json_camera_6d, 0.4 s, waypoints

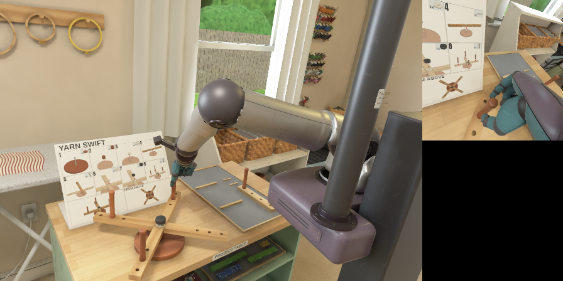R -136 149 1125, -33 87 37, 17 -33 93, 19, tips 16 23 124, 16 71 126, 6 43 70, -10 41 60, -22 40 54. Camera 1479, 9 -93 -35
{"arm": {"position": [-0.136, 0.149, 1.125], "rotation": [-0.929, -0.369, 0.040, 0.173, -0.334, 0.927], "gripper": 0.019, "thumb": [0.016, 0.023, 0.124], "index": [0.016, 0.071, 0.126], "middle": [0.006, 0.043, 0.070], "ring": [-0.010, 0.041, 0.060], "little": [-0.022, 0.040, 0.054]}}

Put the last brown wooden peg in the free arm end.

{"arm": {"position": [-0.122, 0.088, 1.108], "rotation": [-0.927, -0.371, 0.048, 0.181, -0.333, 0.925], "gripper": 0.019, "thumb": [0.016, 0.023, 0.124], "index": [0.015, 0.071, 0.126], "middle": [0.006, 0.043, 0.074], "ring": [-0.010, 0.042, 0.065], "little": [-0.021, 0.040, 0.059]}}
